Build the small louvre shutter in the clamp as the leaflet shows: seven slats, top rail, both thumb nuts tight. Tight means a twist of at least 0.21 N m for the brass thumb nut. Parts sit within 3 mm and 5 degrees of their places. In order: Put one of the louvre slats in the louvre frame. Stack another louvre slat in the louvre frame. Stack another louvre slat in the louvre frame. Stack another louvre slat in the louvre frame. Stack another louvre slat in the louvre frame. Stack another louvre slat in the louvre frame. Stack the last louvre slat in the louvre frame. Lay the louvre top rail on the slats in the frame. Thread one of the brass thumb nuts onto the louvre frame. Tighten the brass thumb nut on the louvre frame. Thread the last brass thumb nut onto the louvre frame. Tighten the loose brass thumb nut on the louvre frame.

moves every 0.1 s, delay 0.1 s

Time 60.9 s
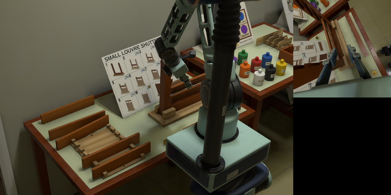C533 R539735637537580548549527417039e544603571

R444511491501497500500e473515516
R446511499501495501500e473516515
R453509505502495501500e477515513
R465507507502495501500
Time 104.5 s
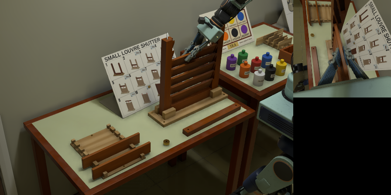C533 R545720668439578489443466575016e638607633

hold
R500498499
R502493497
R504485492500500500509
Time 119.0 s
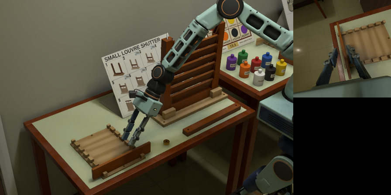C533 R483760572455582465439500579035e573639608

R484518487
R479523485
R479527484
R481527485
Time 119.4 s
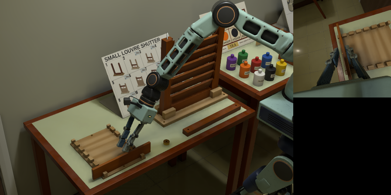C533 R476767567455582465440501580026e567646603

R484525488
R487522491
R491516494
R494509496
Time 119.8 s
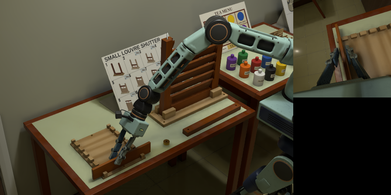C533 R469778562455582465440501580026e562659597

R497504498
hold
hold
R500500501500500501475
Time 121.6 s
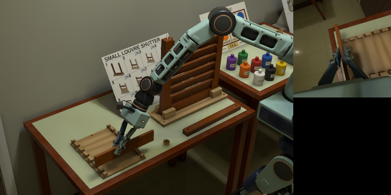C533 R472765565454581465440500580010e565649598

R532456529e530456523
R535458531499500499500e534458524
R537459533
R538462532
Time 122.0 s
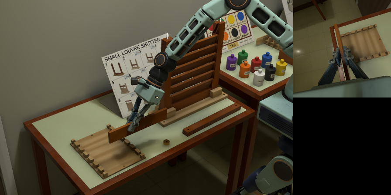C533 R486746578453581465441500581010e578630608

R539463533
R540464533
R540465534499500498500
R540466535
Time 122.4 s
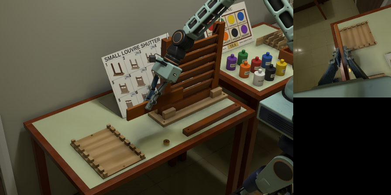C533 R503730592453581465441500581010e596614613

R539467536
R540467539
R540468540
R538468541
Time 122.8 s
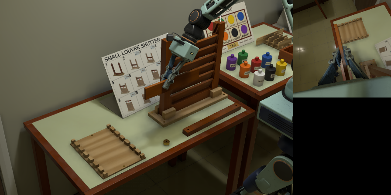C533 R520716608454581465441501581010e614604612

R537469542
R534470543499499499500
R532470546
R530470549499500499500
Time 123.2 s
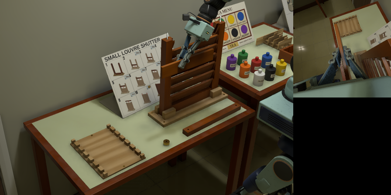C533 R536703626454581464441502580010e627598608

R527471550
R522471552
R517472552500501499500
R512477546
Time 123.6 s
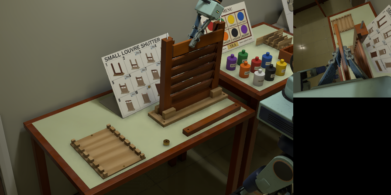C533 R547690647455582464441503581010e631598611

R509481539
R505487526
R502492517
R500497507500501500500
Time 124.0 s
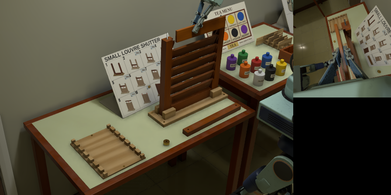C533 R550682662455582464442503581010e630600617

R500499502
hold
hold
R499499501
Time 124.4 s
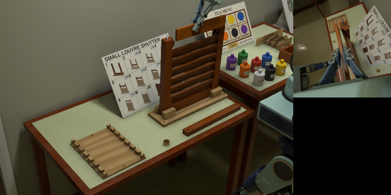C533 R550682663454582465442503582010e630601618

R497499503
R496500505
R494501507
R494500505
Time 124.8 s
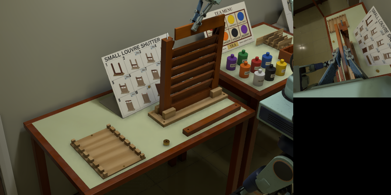C533 R549682665455582465442503581010e629602619

R494500502500500501500
R495499501501499501500
R496500502502498502500
R497501502504498503500
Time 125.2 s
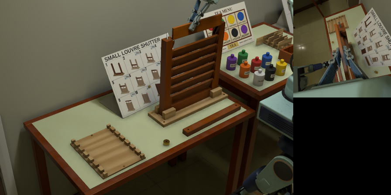C533 R547682666454582465441502581010e627603621

R498501501506498505500
R500501499509499506500
R501502498511500508500
R501502498511500508500
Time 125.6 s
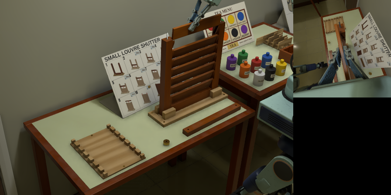C533 R547683666448581472440489579010e630601618

R501503498510500507500
R500506500510500507500
R500510501509500506500
R498516504506500504500
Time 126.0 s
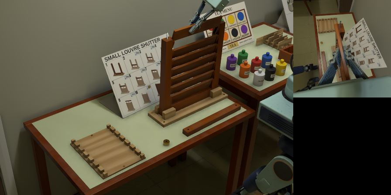C533 R547685665439578484442470576010e635597610

R496521506503499502500
R495523507
R496521506
R497514504
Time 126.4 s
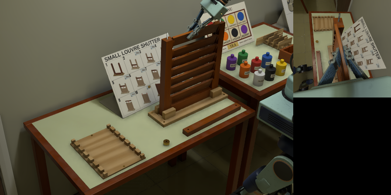C533 R546694667437576487443465574010e634598612

R499508502
R500503501
hold
hold
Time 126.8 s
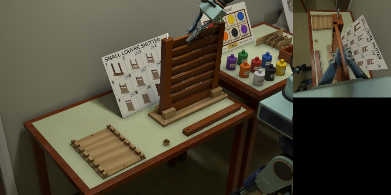C533 R545696668437576487443465574010e633599615

R500500500
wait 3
R500500500500500500515
hold
hold
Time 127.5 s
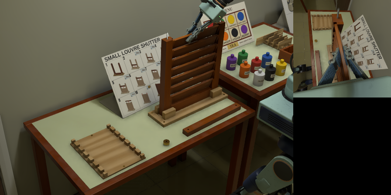C533 R545696668437576487443465574014e633599615

hold
R500499500
R502494498
R505487494500500500533
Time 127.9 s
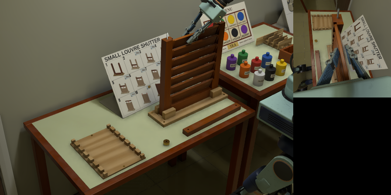C533 R545696668437576487443465574026e633599615

R510477490500499500500
R518474486499497499500
R531481483498494498500
R539495483497492497500
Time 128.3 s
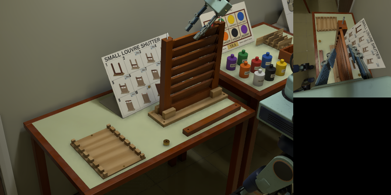C533 R551687663438577485440466573054e637596608

R544511484496491496500
R544526486495493495500
R540539490495496494500
R534549493495498494500
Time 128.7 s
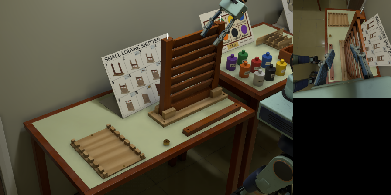C533 R570693657444579475432473568059e641595604

R526554496496500495500
R522558497496503494500
R518559498497505494500
R514559498497505494500
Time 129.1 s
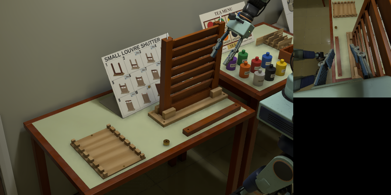C533 R581717655450581471432483571059e638598615

R510559498497505494500
R507560497497505494500
R505560496497504494500
R504556495498504495500
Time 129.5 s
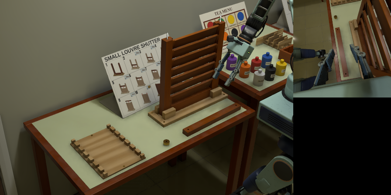C533 R584743654454583469436493576059e633607633

R502548496499503495500
R501536496499502496500
R499523497
R500514498500500499500
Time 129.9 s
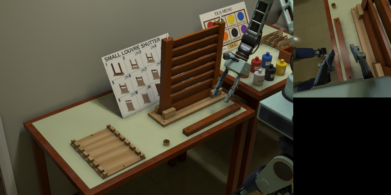C533 R585762652458585468438499579059e628619647

R500505499500500499500
R500501500
hold
hold
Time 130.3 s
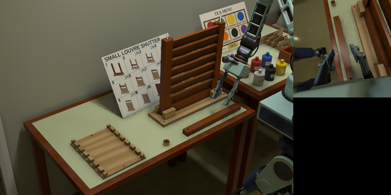C533 R585765652458585468438499579059e627622650

R496504498
R492510494500500500490
R485519488
R480525484
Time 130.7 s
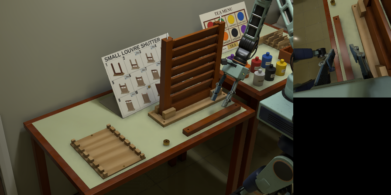C533 R582768650458585468438499579052e626623651

R480528484
R483528487
R486526489
R489523491
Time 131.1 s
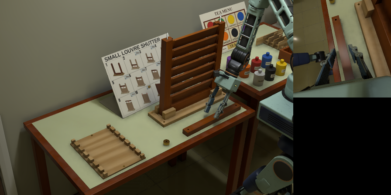C533 R574780644459585468438500579049e622634658

R492516494
R495510497
hold
R500501500
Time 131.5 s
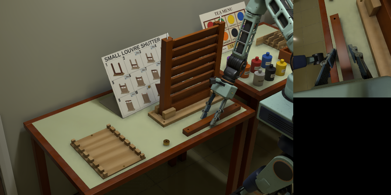C533 R571786642458585468438499579049e621641663

hold
R500500499500500500460
R500500499500500500460
R500500500500500500460
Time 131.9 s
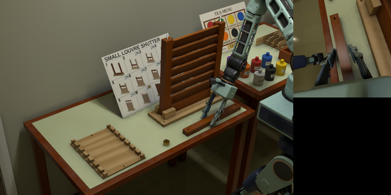C533 R571786642458585468438499579045e622642663

R500500500500500500460
hold
hold
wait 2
R500495500
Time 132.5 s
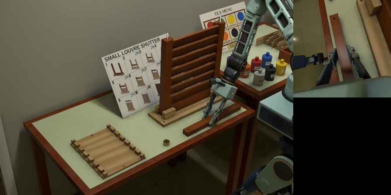C533 R571786642458585468438499579033e622642663

R499488500
R499476501
R499464502
R498453503
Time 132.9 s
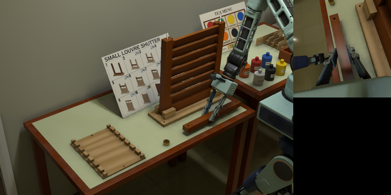C533 R571779642458585468439499579033e621636660

R495446503
R494442504499499499500
R494439505
R494437505
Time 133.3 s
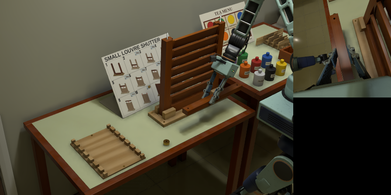C533 R569755643459585468438500579033e620617642

R494437504
R493437505
R492436508499500500500
R491437510
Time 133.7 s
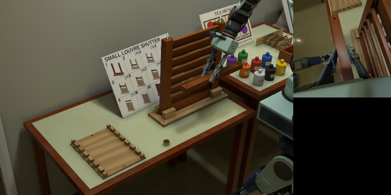C533 R567728645460586468438500578033e626603622

R490439512
R488439515
R486441518500500501500
R483443521
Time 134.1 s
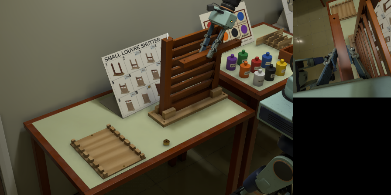C533 R563701650460586467438501578033e632598610

R482446522500501501500
R484453520
R487462517
R490474513
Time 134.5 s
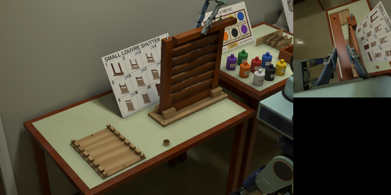C533 R556679659459586468439500579033e632598610

R493486508
R497493503
R499497501501501500500
R500499500
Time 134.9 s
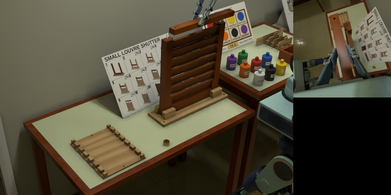C533 R554673662459585468439500579033e630599613

hold
hold
R498500503
R495501507
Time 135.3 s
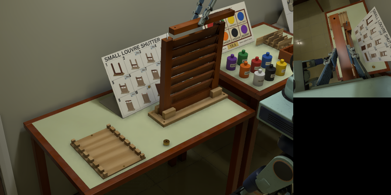C533 R554673662459586469439500580033e631599612

R490502513
R487503517
R487503517
R490504513
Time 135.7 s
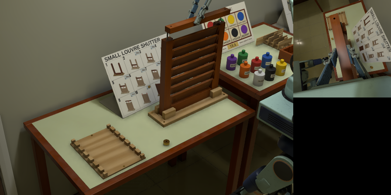C533 R549674668459586468439500579033e627601617

R494504508
R498505503
R500504501
R500504500
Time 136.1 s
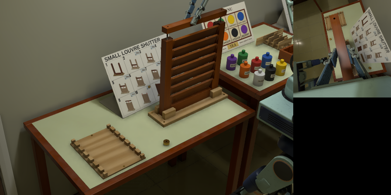C533 R547677671459586469439500579033e624603621

R500504500
R500503500
hold
hold
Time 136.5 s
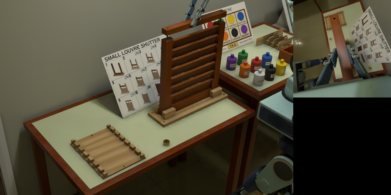C533 R547678671459586469439500579033e624604621

R500501500
R500504500
R500508499
R501511499
R501512500
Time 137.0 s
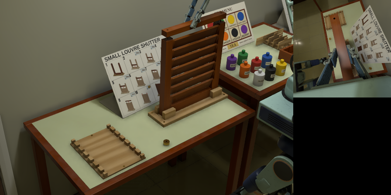C533 R547681671459586469439500579033e624604622

R500511501
R500508500
R500504499
hold
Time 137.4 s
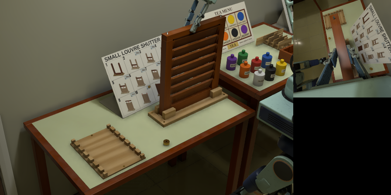C533 R547685671459585469439500579033e623604622

hold
R500500500
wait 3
R500500500500500500514
hold
hold
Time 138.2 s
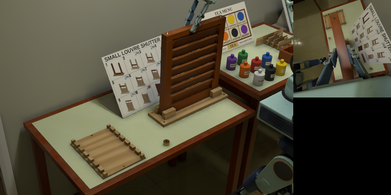C533 R547685671459586469439500580035e623604622

hold
R500498500
R500493500
R500487503500501500492
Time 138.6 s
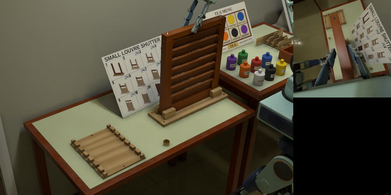C533 R547684671459586469439500580048e623604622

R501478511500503500500
R502476524499505501500
R504483541499509501500
R505496552499512501500
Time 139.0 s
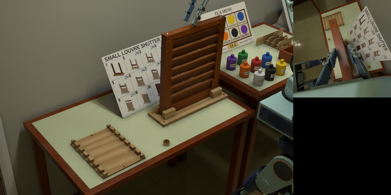C533 R547676676457585470443500582040e624605623

R507510556499513502500
R508522553499512502500
R509533550499512502500
R508541544499511502500
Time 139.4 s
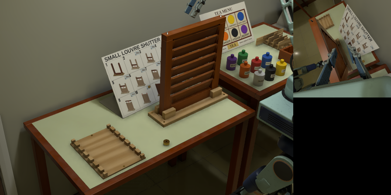C533 R550679698451584477458501591040e622612636

R508547538500509501500
R508552534501509501500
R507554530501508501500
R507555527500507501500
